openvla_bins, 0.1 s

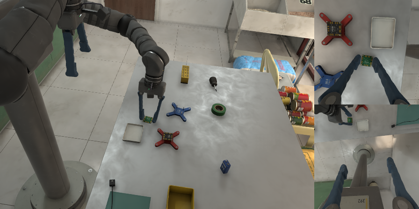R -238 -136 740, -7 74 67, -5 67 -74, 124. L -36 51 1009, -12 86 50, -97 -22 14, 38. Camera 730, 7 -74 -67

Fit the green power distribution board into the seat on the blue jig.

128 128 128 128 128 128 255 129 128 128 128 128 128 57
